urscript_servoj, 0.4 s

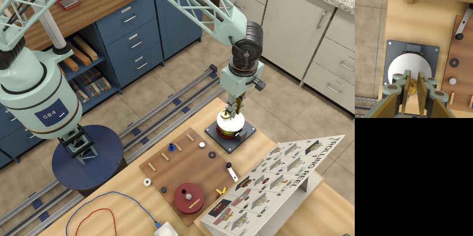R joints -37 49 82 -1 49 38, 752 543 179, 0 -1 -100, -1 -100 1, 14. Torso joints 234. Camera 1101 29 1056, -45 31 -83, 65 75 -7
servoj([-0.6488, 0.8591, 1.4271, -0.0141, 0.8636, 0.6633])
rq_move(235)
set_torso([0.234])

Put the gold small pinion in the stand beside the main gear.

servoj([-0.6554, 0.8821, 1.4366, 0.0005, 0.8241, 0.6599])
rq_move(244)
